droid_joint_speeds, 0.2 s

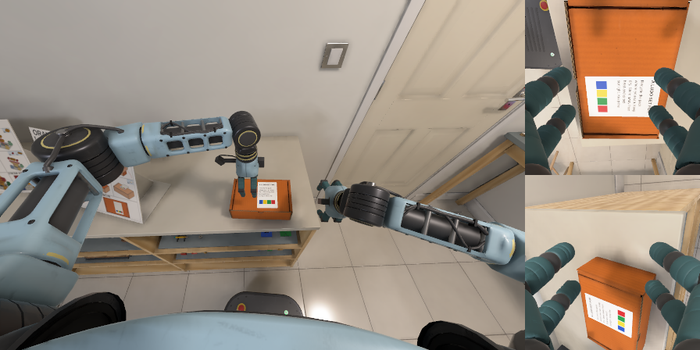R joints 49 62 -71 140 34 -82 -107, 421 -176 962, 53 2 -85, -85 -3 -53, 59, tips 19 -38 131, 19 38 131, -19 38 131, -19 -37 131. L joints 85 28 -94 96 85 -84 -110, 468 71 964, 0 0 -100, 100 4 0, 66, tips 19 41 131, 19 -41 131, -19 -42 132, -19 42 131. Torso joints 753. Base. Head 4 52. Camera 129 4 1446, 62 4 -79, 7 -100 0

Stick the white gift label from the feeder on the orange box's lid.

[0.00, 0.00, 0.00, 0.00, 0.00, 0.00, 0.00, 0.47, 0.000, 0.000, 0.000, 0.000, 0.000, 0.000, 0.000, 0.000, 0.000, 0.000, 0.000, 0.000, 0.08, 0.47, 0.10, 0.12, 0.09, -0.12, -0.36, 0.42, 0.000, 0.000, 0.000, 0.000, 0.005, -0.001, 0.000, 0.008, -0.003, 0.000, -0.010, 0.000, 0.000, 0.000, 0.000, 0.00, 0.00, 0.00]
